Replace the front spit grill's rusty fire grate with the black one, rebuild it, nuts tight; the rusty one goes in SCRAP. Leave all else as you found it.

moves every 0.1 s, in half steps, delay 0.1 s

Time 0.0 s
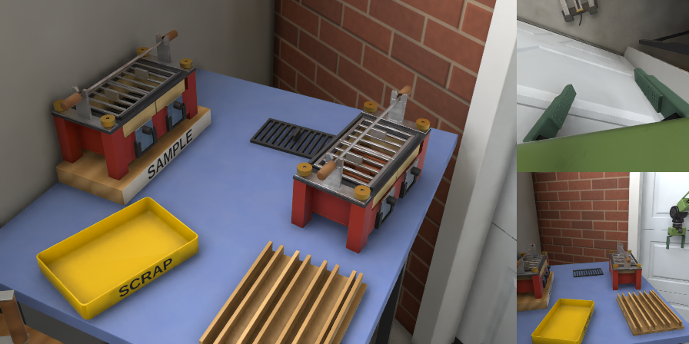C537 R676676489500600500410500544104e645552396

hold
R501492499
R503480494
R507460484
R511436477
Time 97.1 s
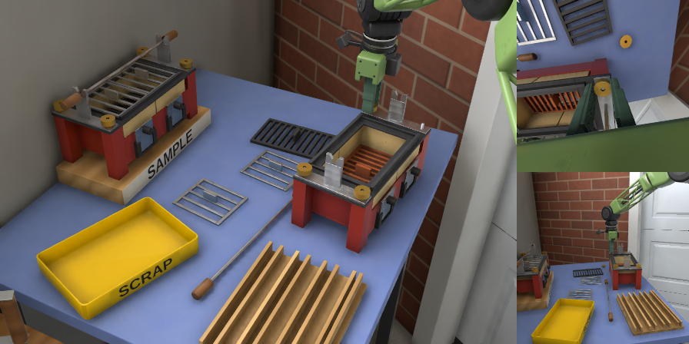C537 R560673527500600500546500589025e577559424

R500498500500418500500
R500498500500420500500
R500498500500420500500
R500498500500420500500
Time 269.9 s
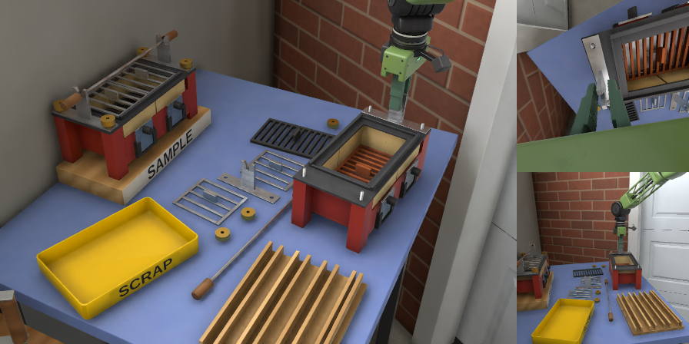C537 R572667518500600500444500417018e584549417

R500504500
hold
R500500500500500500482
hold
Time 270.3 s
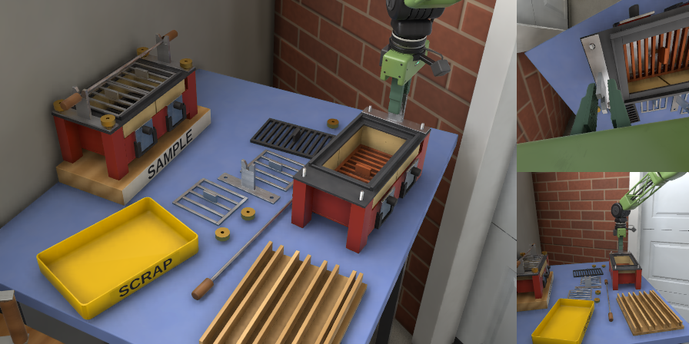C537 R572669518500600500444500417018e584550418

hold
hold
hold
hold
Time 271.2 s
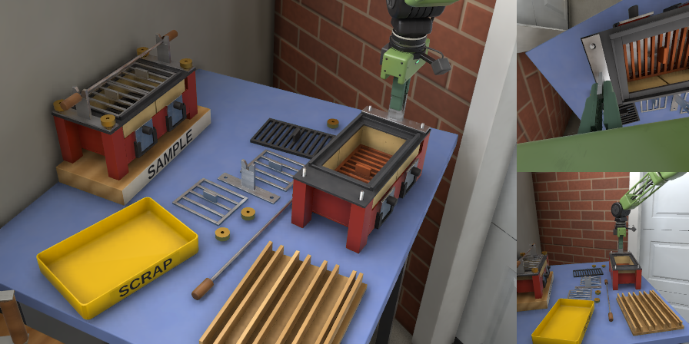C537 R572667518500600500444500417005e584550417

R500454503
R506462517
R515482534
R524518553
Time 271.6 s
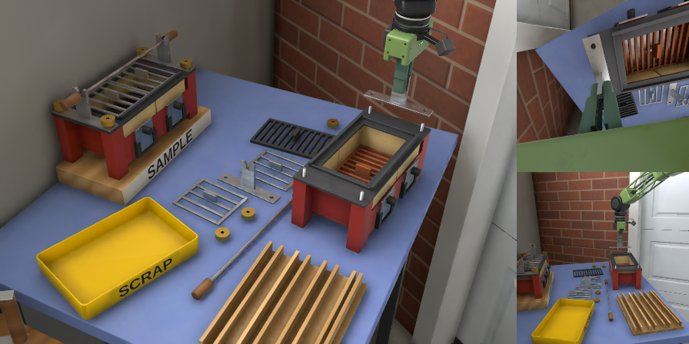C537 R573659521500600500444500417005e584548416

R527544567
R529566571
R527572564
R526578557
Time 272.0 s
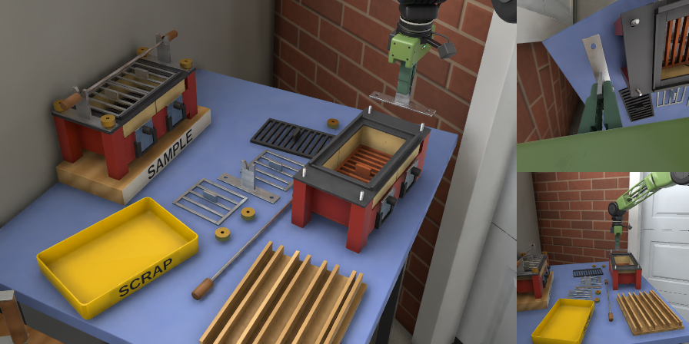C537 R579669535500600499444499417005e587561427

R521582550
R515582536
R508574521
R505554510
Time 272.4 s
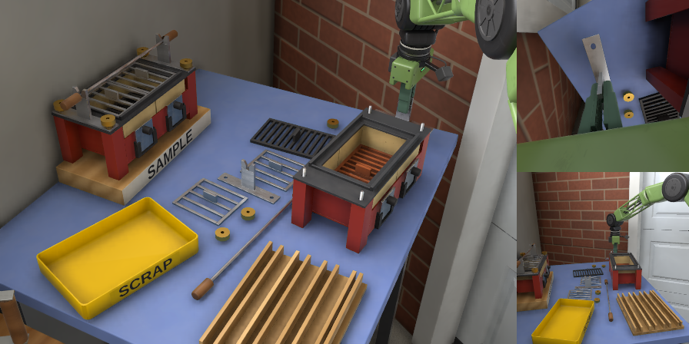C537 R583688544500600499444500417005e589579437

R503534503
R501514499
hold
hold
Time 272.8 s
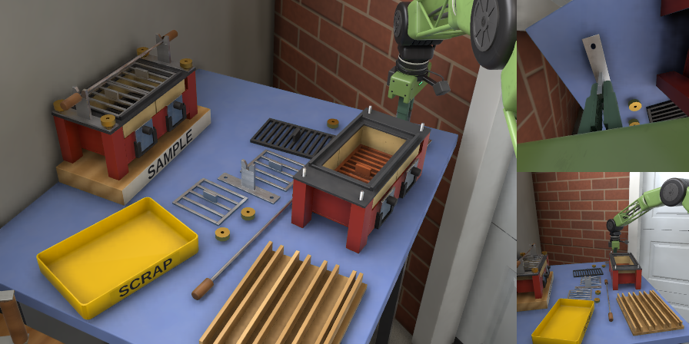C537 R583694545500600500444500417005e590584440

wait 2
R499504501
R499512501
R499516501
R500514500
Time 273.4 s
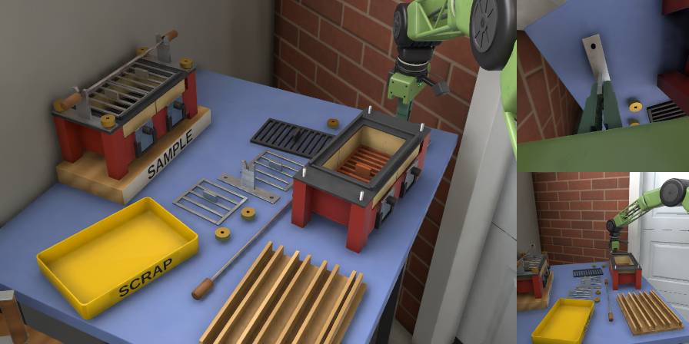C537 R583695545500600500444500417005e589584440

R500508500
hold
hold
R500502500500502500510
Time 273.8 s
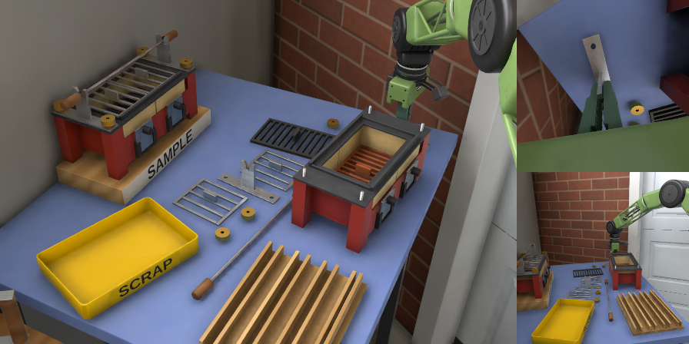C537 R583697545500600500444500417005e589585441

R500502500500502500509
hold
hold
hold
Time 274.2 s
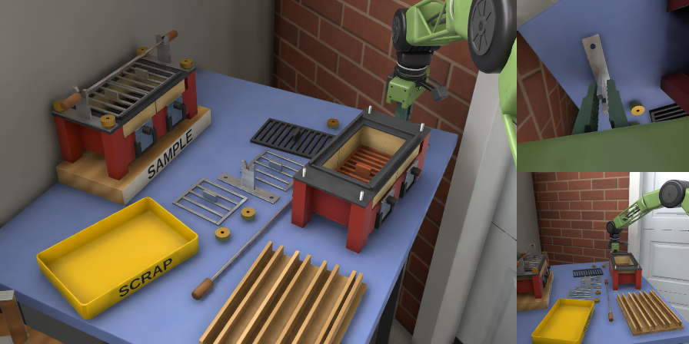C537 R583698545500600500443500418015e589585441

hold
R500488500
R500474500
R500456500
R500442500500502500508
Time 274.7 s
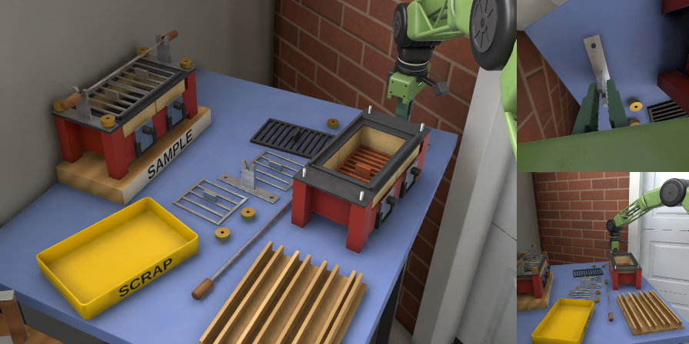C537 R583695545500600500443500418015e589584440

R497428492500516500500
R492422485500534500518
R482420469500548500500
R473422453500556500514
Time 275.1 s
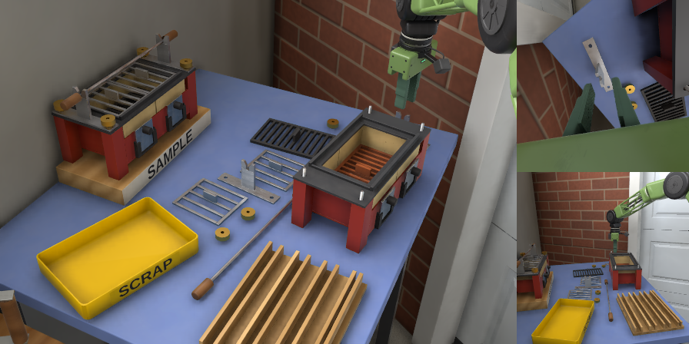C537 R582678543500600500429500429035e589576436

R464430439500560500500
R460446429500562500507
R455460422499560501500
R455466419499560501505
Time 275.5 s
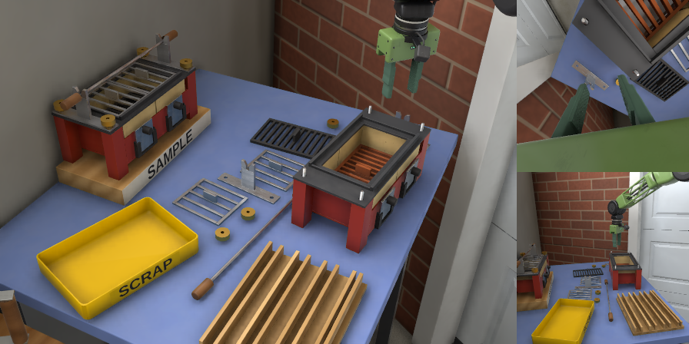C537 R574664529500600501405500468049e585558424

R454472415497560500500
R454472415499560499505
R454472415500560500500
R452474416499560501504
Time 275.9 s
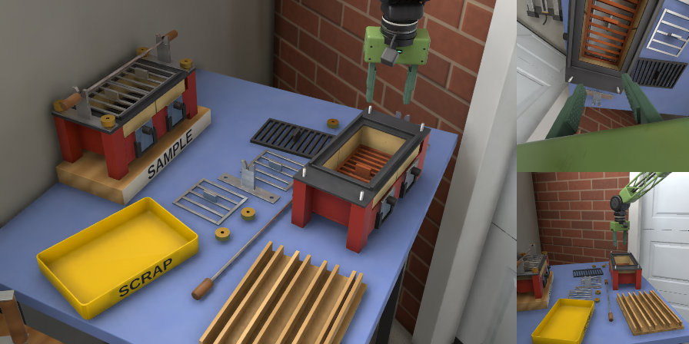C537 R564658510500600500401500514060e580543410

R457476423499556501500
R461480433499548499500
R475484451499534499500
R484490471499520501500
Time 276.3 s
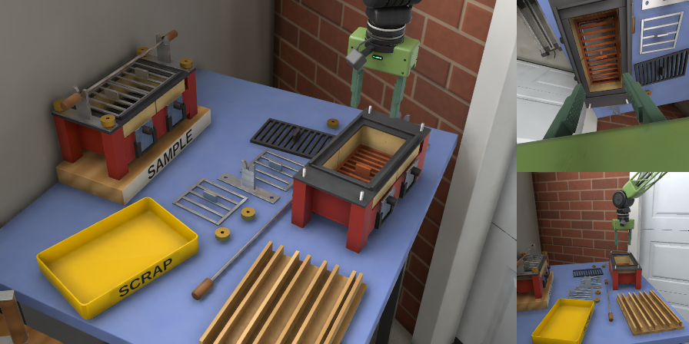C537 R556653495500600500412500548064e576531398

R493496487499510501500
hold
hold
hold
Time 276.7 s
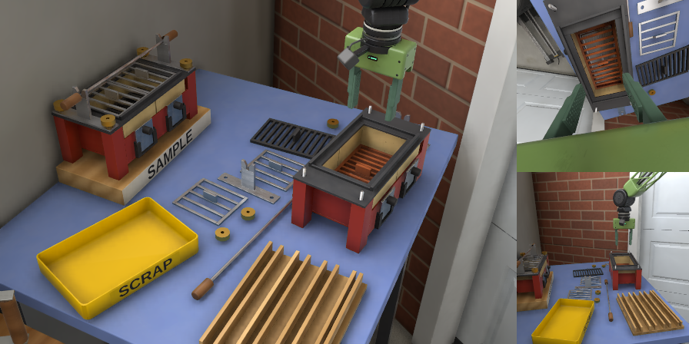C537 R553652491500600500418500557064e575529395

hold
R501512501
R501530501
R500554500
R500572500
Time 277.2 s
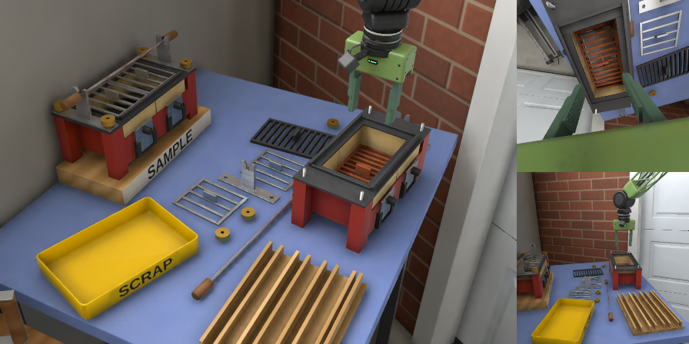C537 R554655492500600500418500557064e575530396

R501576501
R501570499
R500550500
R500530500
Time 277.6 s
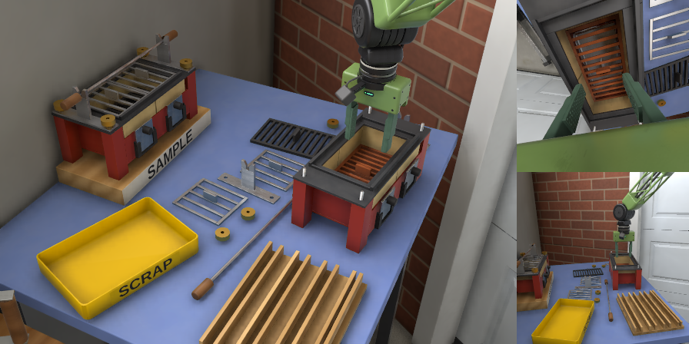C537 R554671491500600500418500557064e573536403

R500514500
R500504500500500500540
R500498500
R501496499
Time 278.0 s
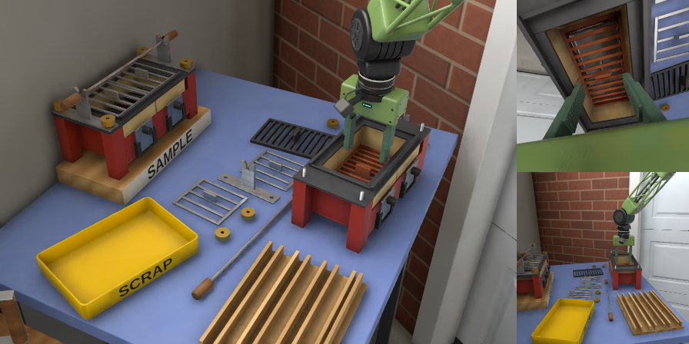C537 R554675492500600500418500557064e573538405

hold
hold
hold
hold
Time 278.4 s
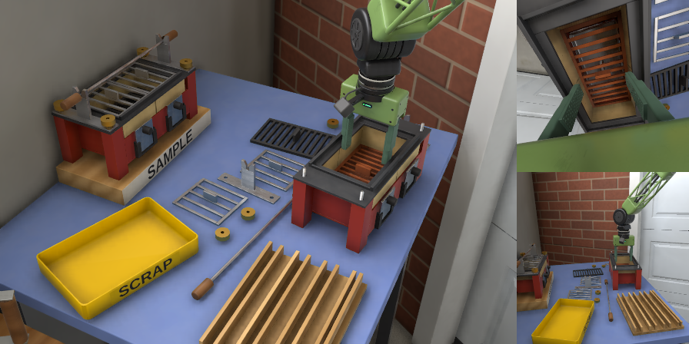C537 R554675491500600500418500557073e573538405

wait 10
R500484500
R500468500
R500448500
R499440499
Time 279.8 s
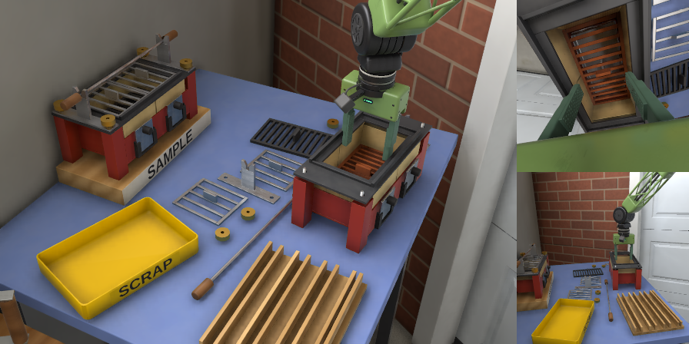C537 R554671491500600499418500557073e573537404

R497444492
R490450479
R475470451
R458490422
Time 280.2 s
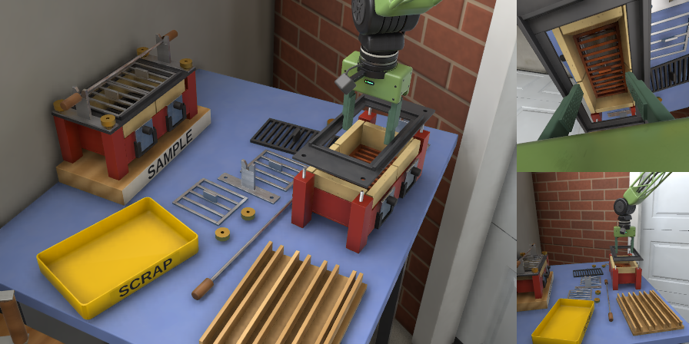C537 R552662488500600500418500557073e574532398

R452500405
R452498402
R452498402
R449498402
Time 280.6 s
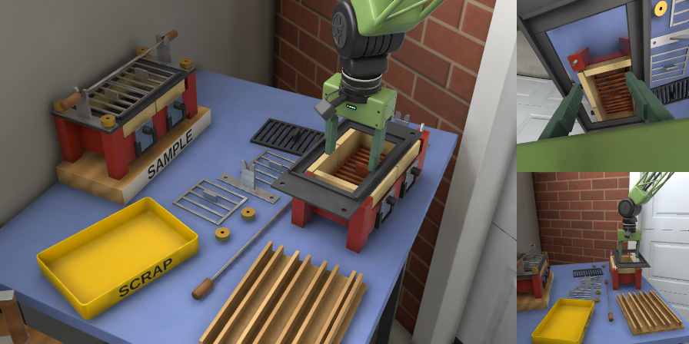C537 R542663468500600500418500557073e568524387

R449500402
R452500402
R452500402
R451498404
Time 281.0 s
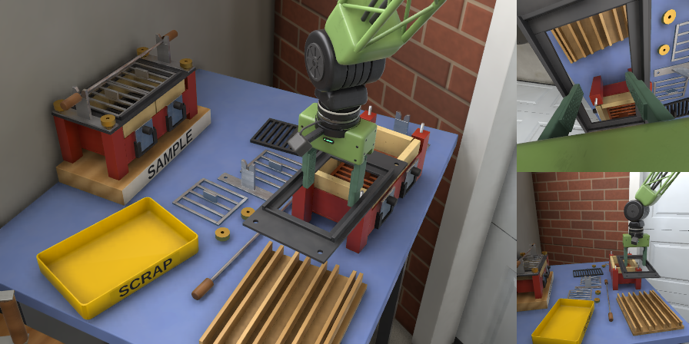C537 R532665449500600500418500557073e562517375

R451502404
R454510407
R461536422
R470564441
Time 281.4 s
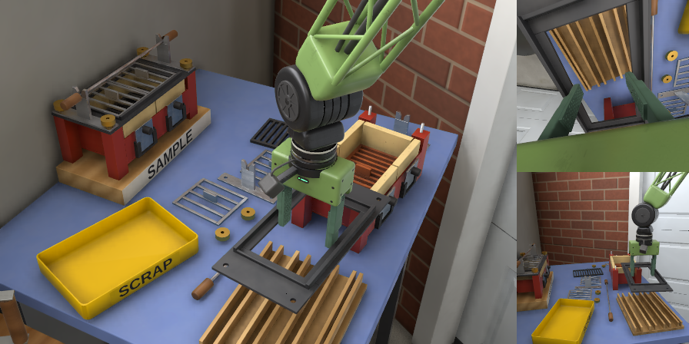C537 R520668425500600500418500557073e556513365

R479580458
R485576469
R491556480
R494532489
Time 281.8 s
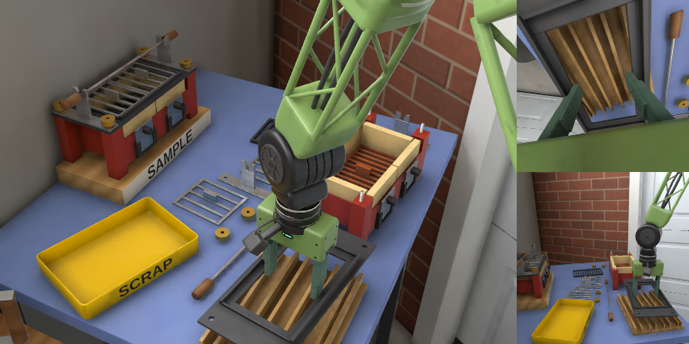C537 R516686417500600500418500557073e546520370

R500508494
hold
hold
hold
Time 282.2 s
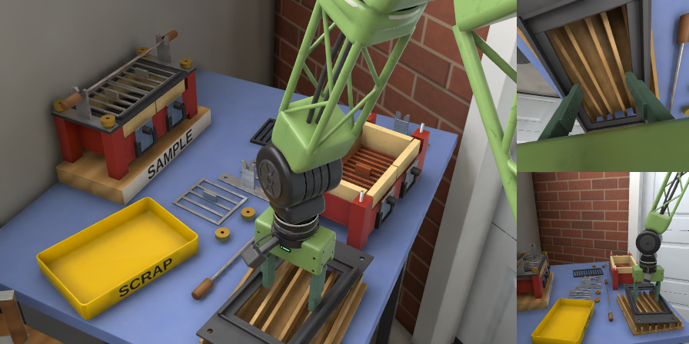C537 R516689416500600500418500557073e543522373

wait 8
R499500499
R499506499
R500510500501500499500
R500510500
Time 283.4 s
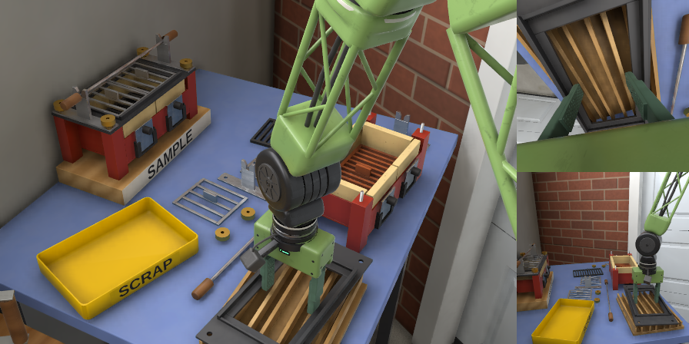C537 R515692416500600500418500557073e542523374

R500504500
R500498500
hold
R500494500
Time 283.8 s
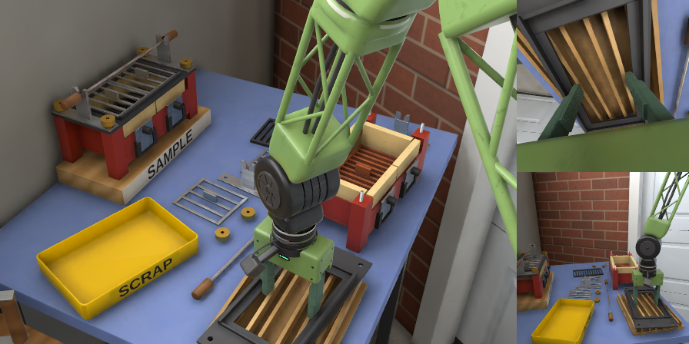C537 R515694416501600500418500557073e541525376

hold
hold
hold
hold
hold
hold
hold
hold
hold
R500496500
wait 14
R500496500500500500490
R500496500500500500490
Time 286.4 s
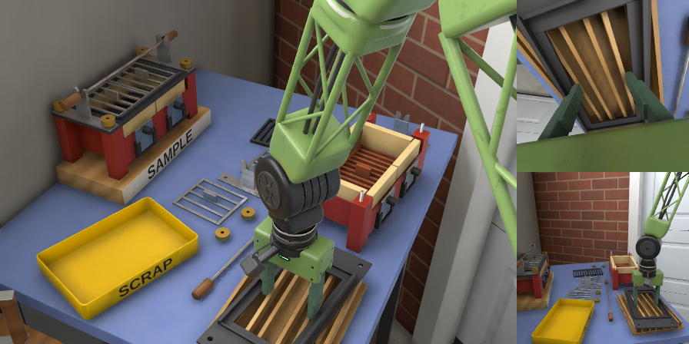C537 R515694416500600500417500556073e541525376

R500498500500500500493
hold
hold
hold
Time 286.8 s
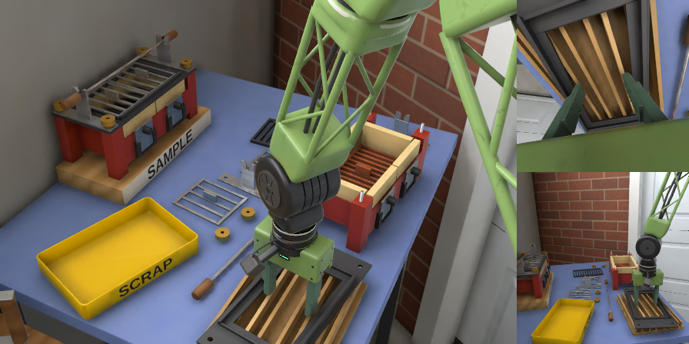C537 R515694416500600500417500556065e541525376

R500486500
R503472503500498500494
R512456519500486500500
R521448542500472500485
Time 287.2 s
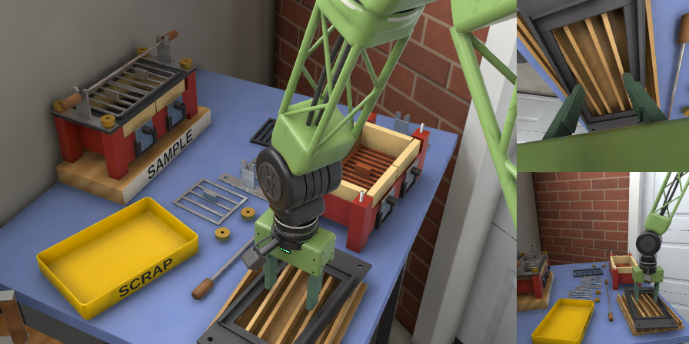C537 R516689417500600500416500555061e543523374

R531444560500460500500
R537444574500452500488
R540446580499450499500
R542446581500448500487
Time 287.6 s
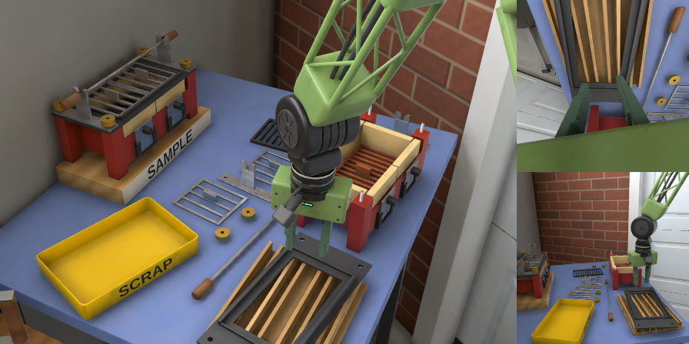C537 R523677431500600500403500526040e552519372

R541448582501446499500
R543456585501446499488
R543472588500446500500
R548486592500448500495
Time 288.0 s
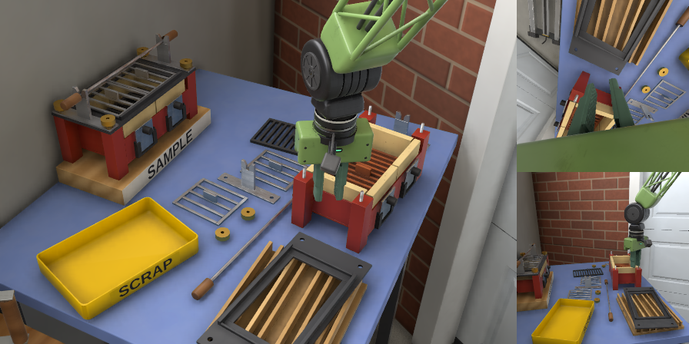C537 R532666449500600500401500485021e561518376

R546500593500448500500
R546508593501446499500
R548510595501446499500
R548510592500448500500
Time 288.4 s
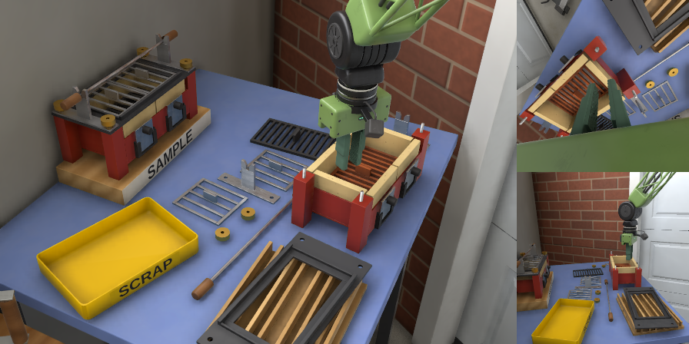C537 R543666470500600500415500447018e567524387

R545512586501452501500
R539512578503458500500
R528508554501468499500
R515504534500480500500
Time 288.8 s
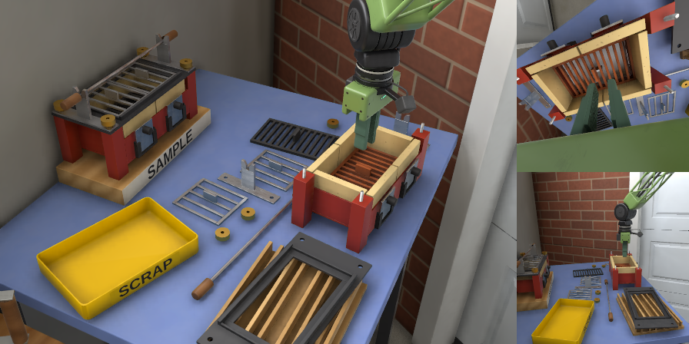C537 R552669488500600500438500421018e572533399

R508500515
R503500506501498499500
R500500500
hold
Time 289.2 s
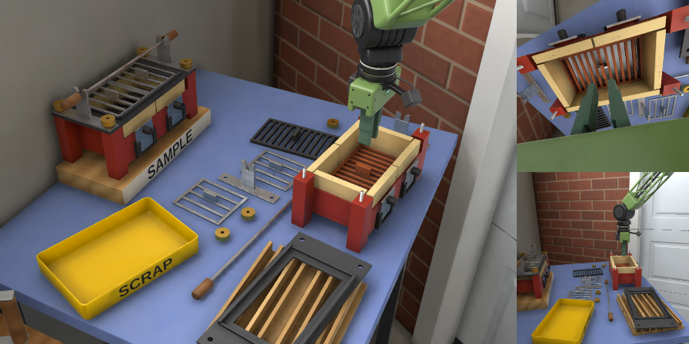C537 R554669491500600500444500417018e573535402

hold
hold
R500510500
R500524500
R500548500499500501500
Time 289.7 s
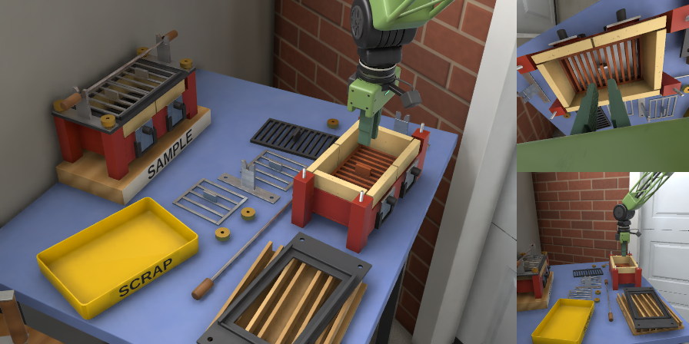C537 R553670491501600500444501417018e573536402

R500564500
R500568500
R500558500
R500544500
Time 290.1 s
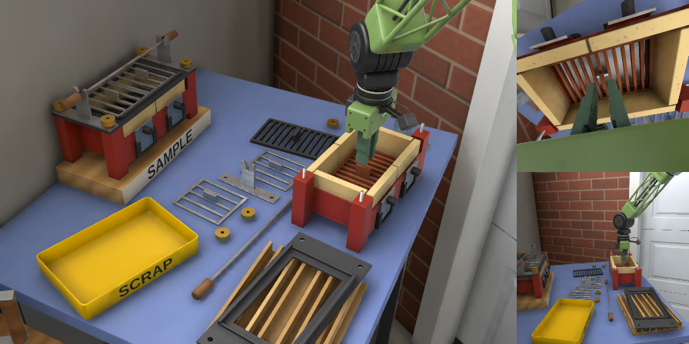C537 R553682491500600500444500417018e572541408

R500528500
R501510499
R500504500
hold
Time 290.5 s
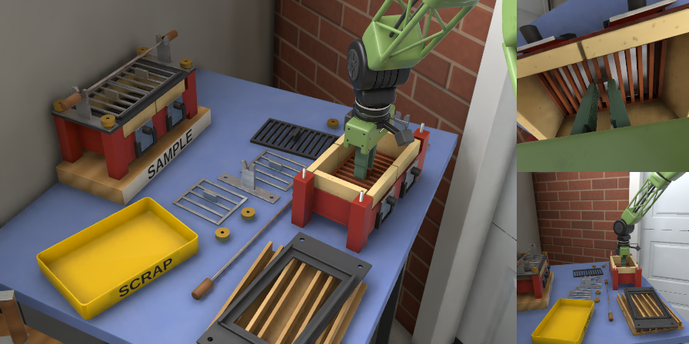C537 R554689491500600500444500417018e571545411

R500500500500500500482
hold
hold
hold
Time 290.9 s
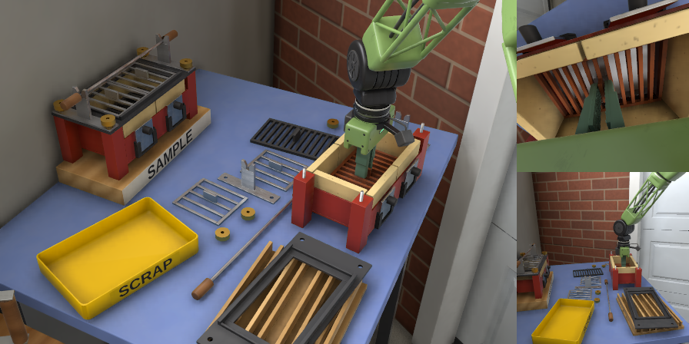C537 R554689491500600500444500417006e571545411

hold
hold
hold
hold
R500490500
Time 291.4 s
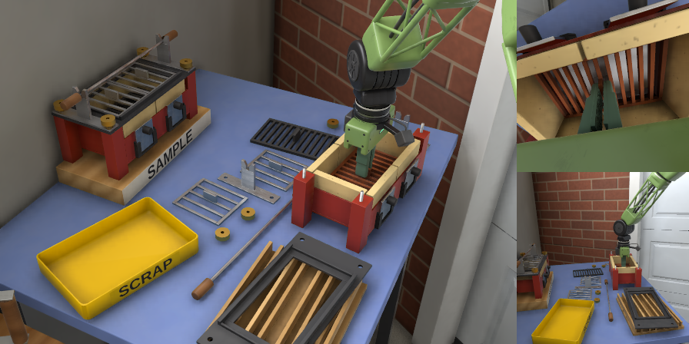C537 R554689491500600500444500417005e571545411

R500478500
R500462500
R500450500
R500448500
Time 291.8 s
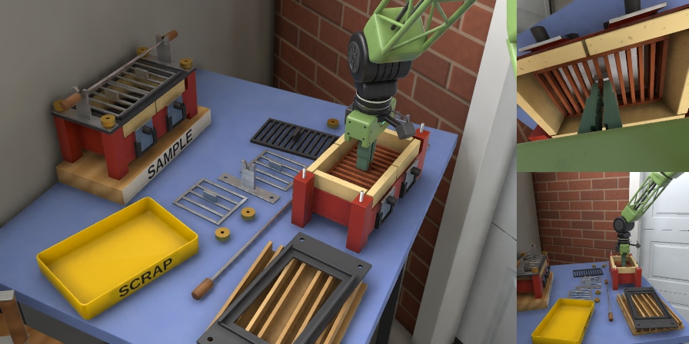C537 R554684491500600500444500417005e572543409

R500450500
R500452500
R500450500
R500448500
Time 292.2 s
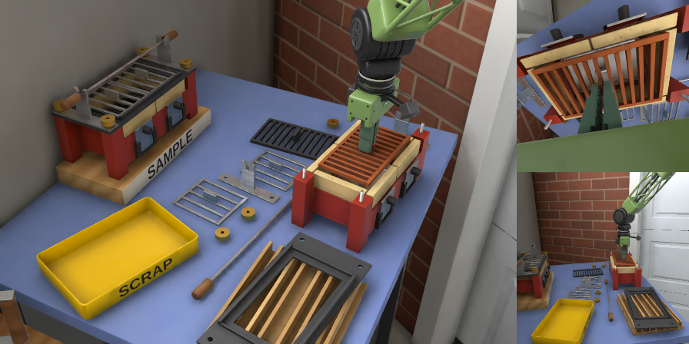C537 R554673491500600500444500417005e573538404

R500450500
R500458500
R500470500
R500486500
